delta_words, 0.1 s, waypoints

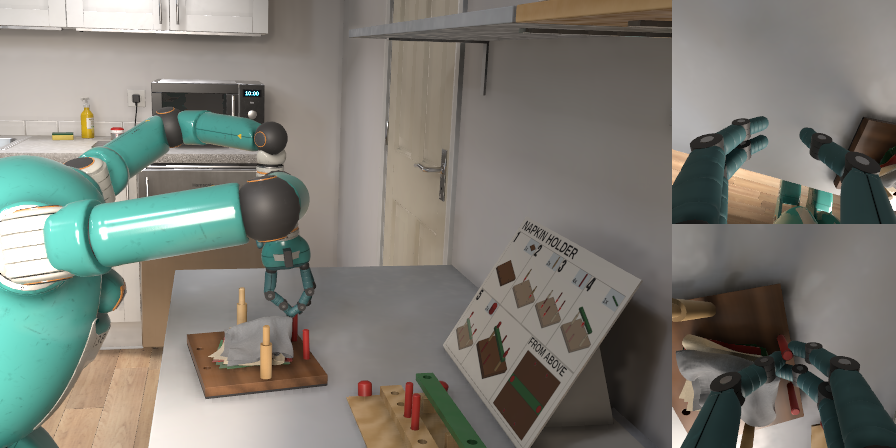R -69 474 1365, 13 99 9, 97 -14 17, 0, tips 0 -6 144, 12 12 147, -12 -4 141. L -137 415 1629, -1 100 0, 44 0 -90, 34, tips 0 26 146, 12 -25 147, -12 -25 146. Base. Camera 559, 1 22 98, 100 -3 0

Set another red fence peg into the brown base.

R left 1 down 6 tipaway 0t500530480i500463476m500484489 L right 0 tipaway 0 open 1t500500500i500500500m500500500 B500500500
